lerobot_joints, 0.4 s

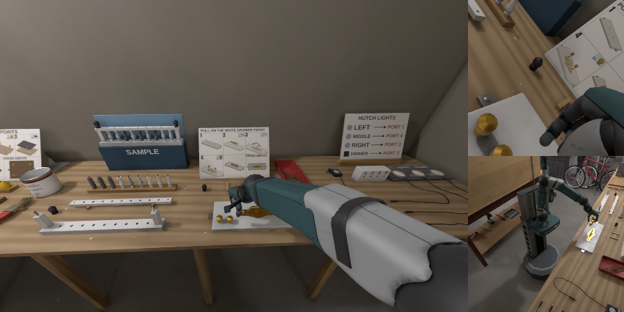R joints -33 0 120 22 0, 452 272 941, 0 0 -100, 84 55 0, 24, tips 15 19 125, 15 72 125, 6 44 74. Torso joints 476. Base. Head 12 31. Camera 28 191 1451, 84 17 -52, 20 -98 0
{"j1.pos": -32.9, "j2.pos": 0.4, "j3.pos": 120.5, "j4.pos": 22.1, "j5.pos": -0.3, "grip.pos": 25, "thumb_x.pos": 15.4, "thumb_y.pos": 19.3, "thumb_z.pos": 124.6, "index_x.pos": 15.4, "index_y.pos": 72.4, "index_z.pos": 125.1, "middle_x.pos": 6.0, "middle_y.pos": 43.5, "middle_z.pos": 74.1, "t1.pos": 476.2, "forward.pos": 0.0, "left.pos": 0.0, "turn_left.pos": 0.0, "pan.pos": 11.5, "tilt.pos": 31.1}

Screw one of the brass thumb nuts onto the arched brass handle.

{"j1.pos": -35.8, "j2.pos": 2.0, "j3.pos": 121.8, "j4.pos": 19.1, "j5.pos": 0.0, "grip.pos": 24, "thumb_x.pos": 15.3, "thumb_y.pos": 20.2, "thumb_z.pos": 124.5, "index_x.pos": 15.4, "index_y.pos": 73.2, "index_z.pos": 125.6, "middle_x.pos": 5.9, "middle_y.pos": 43.6, "middle_z.pos": 74.1, "t1.pos": 476.2, "forward.pos": 0.1, "left.pos": 0.0, "turn_left.pos": 0.0, "pan.pos": 11.5, "tilt.pos": 31.2}
